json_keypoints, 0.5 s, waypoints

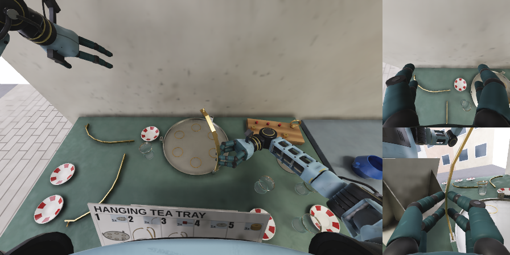R 366 -111 142, -40 92 0, 90 39 -19, 2, tips 18 -9 131, 19 9 132, -19 9 131, -19 -9 131. L 578 330 410, 64 0 -77, 0 -100 0, 112, tips 19 66 131, 19 -66 131, -19 -66 131, -19 66 131. Base. Head 0 52. Camera 128 0 635, 61 0 -79, 0 -100 0
{"right": {"points": [413.6, -220.6, 142.4, 355.7, -114.9, 143.9, 375.5, -106.3, 139.7], "thumb": [18.2, -9.1, 130.9], "index": [18.6, 9.1, 131.7], "middle": [-18.6, 8.9, 131.4], "ring": [-18.6, -9.5, 130.8]}, "left": {"points": [500.8, 330.2, 502.0, 577.5, 264.3, 409.8, 577.6, 396.0, 409.8], "thumb": [18.6, 66.1, 131.0], "index": [18.6, -66.1, 131.0], "middle": [-18.6, -66.1, 131.0], "ring": [-18.6, 66.1, 131.0]}, "base": [0.0, 0.0, 0.000], "head": [-0.001, 0.909]}

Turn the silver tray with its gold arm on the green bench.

{"right": {"points": [414.1, -220.2, 142.6, 348.5, -118.0, 144.7, 382.3, -103.1, 137.7], "thumb": [18.3, -16.9, 131.7], "index": [18.6, 16.7, 131.0], "middle": [-18.6, 18.4, 130.3], "ring": [-18.6, -16.7, 131.4]}, "left": {"points": [501.0, 330.5, 502.1, 577.6, 264.7, 409.6, 577.9, 396.4, 409.9]}, "base": [0.0, -0.9, 0.000]}
